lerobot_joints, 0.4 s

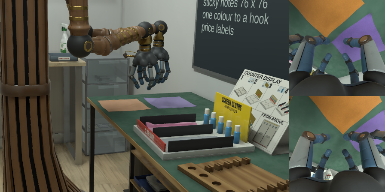R joints -2 -3 -27 106 1 -95 26, 483 8 145, 9 10 -99, 99 6 10, 65, tips 0 -42 179, 42 0 179, 0 42 179, -42 0 179. L joints -11 10 1 91 7 -105 -75, 582 120 146, -10 -12 -99, -7 99 -11, 65, tips 0 42 179, 42 0 179, 0 -43 179, -42 0 179. Torso joints 643. Base. Camera -241 -1868 548, 35 91 -23, 94 -35 4
{"right_j1.pos": -2.3, "right_j2.pos": -3.0, "right_j3.pos": -26.9, "right_j4.pos": 105.8, "right_j5.pos": 1.3, "right_j6.pos": -95.4, "right_j7.pos": 25.8, "right_grip.pos": 33, "right_thumb_x.pos": 0.0, "right_thumb_y.pos": -42.1, "right_thumb_z.pos": 179.0, "right_index_x.pos": 42.0, "right_index_y.pos": -0.1, "right_index_z.pos": 178.8, "right_middle_x.pos": -0.2, "right_middle_y.pos": 42.1, "right_middle_z.pos": 179.0, "right_ring_x.pos": -42.3, "right_ring_y.pos": -0.1, "right_ring_z.pos": 178.9, "left_j1.pos": -10.7, "left_j2.pos": 10.3, "left_j3.pos": 1.4, "left_j4.pos": 90.7, "left_j5.pos": 7.5, "left_j6.pos": -105.3, "left_j7.pos": -75.5, "left_grip.pos": 33, "left_thumb_x.pos": 0.0, "left_thumb_y.pos": 42.2, "left_thumb_z.pos": 178.7, "left_index_x.pos": 42.3, "left_index_y.pos": -0.1, "left_index_z.pos": 178.6, "left_middle_x.pos": -0.3, "left_middle_y.pos": -42.5, "left_middle_z.pos": 179.1, "left_ring_x.pos": -42.3, "left_ring_y.pos": 0.1, "left_ring_z.pos": 178.9, "t1.pos": 643.4, "forward.pos": 0.0, "left.pos": 0.0, "turn_left.pos": 0.0}

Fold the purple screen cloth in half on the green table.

{"right_j1.pos": -3.5, "right_j2.pos": 5.9, "right_j3.pos": -27.8, "right_j4.pos": 96.1, "right_j5.pos": 8.1, "right_j6.pos": -93.2, "right_j7.pos": 13.2, "right_grip.pos": 33, "right_thumb_x.pos": 0.0, "right_thumb_y.pos": -42.2, "right_thumb_z.pos": 179.0, "right_index_x.pos": 42.1, "right_index_y.pos": -0.1, "right_index_z.pos": 178.7, "right_middle_x.pos": -0.2, "right_middle_y.pos": 42.2, "right_middle_z.pos": 179.0, "right_ring_x.pos": -41.7, "right_ring_y.pos": -0.1, "right_ring_z.pos": 178.9, "left_j1.pos": -7.3, "left_j2.pos": 10.7, "left_j3.pos": 5.4, "left_j4.pos": 89.4, "left_j5.pos": 7.8, "left_j6.pos": -103.7, "left_j7.pos": -67.3, "left_grip.pos": 33, "left_thumb_x.pos": 0.0, "left_thumb_y.pos": 41.5, "left_thumb_z.pos": 178.7, "left_index_x.pos": 42.4, "left_index_y.pos": -0.1, "left_index_z.pos": 178.6, "left_middle_x.pos": -0.3, "left_middle_y.pos": -42.6, "left_middle_z.pos": 179.0, "left_ring_x.pos": -42.4, "left_ring_y.pos": 0.1, "left_ring_z.pos": 178.9, "t1.pos": 643.4, "forward.pos": 0.0, "left.pos": 0.1, "turn_left.pos": 0.0}
